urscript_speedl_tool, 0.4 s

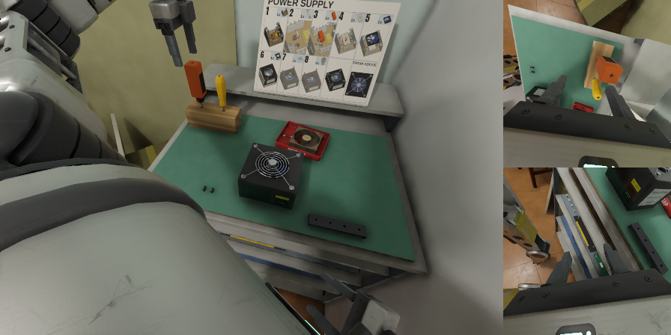R 142 478 53, -43 63 65, 45 -47 76, 60. L -179 224 577, 2 100 0, 26 -1 97, 75. Base. Head 44 51. Camera 507, 0 78 63, 100 0 0

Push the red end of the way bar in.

speedl(in_tool([0.000, 0.000, 0.000, 0.00, 0.00, 0.00]), a=5) # right
rq_move(116) # right
speedl(in_tool([-0.013, -0.043, -0.001, 0.00, 0.00, 0.00]), a=5) # left
rq_move(81) # left
set_base([0.000, 0.000, 0.000])
set_head([0.00, 0.00])
